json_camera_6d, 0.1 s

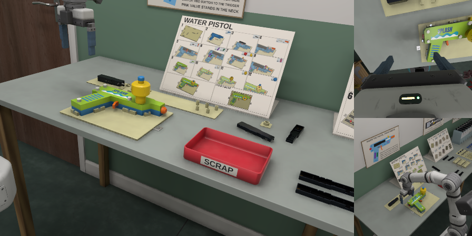R -315 -224 924, -8 89 44, 85 29 -44, 110. Base. Camera 397, 8 -89 -44
{"arm": {"position": [-0.315, -0.224, 0.924], "rotation": [0.524, -0.341, 0.781, 0.849, 0.290, -0.443], "gripper": 0.110}, "base": [0.000, 0.000, 0.000]}

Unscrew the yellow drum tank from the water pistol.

{"arm": {"position": [-0.314, -0.223, 0.923], "rotation": [0.524, -0.341, 0.781, 0.849, 0.290, -0.443], "gripper": 0.110}, "base": [0.032, 0.001, -0.037]}
